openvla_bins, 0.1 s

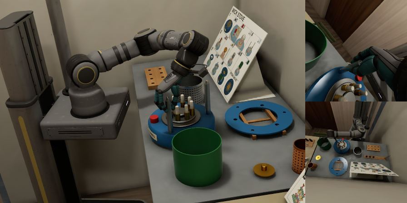R 51 19 1218, 10 88 46, -96 22 -20, 10, tips 12 28 104, 20 50 105, 6 51 105. Base. Camera 734, -10 -88 -46

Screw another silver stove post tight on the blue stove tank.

128 128 128 128 124 126 0 127 123 130 129 130 129 128 130 129 128 128 128
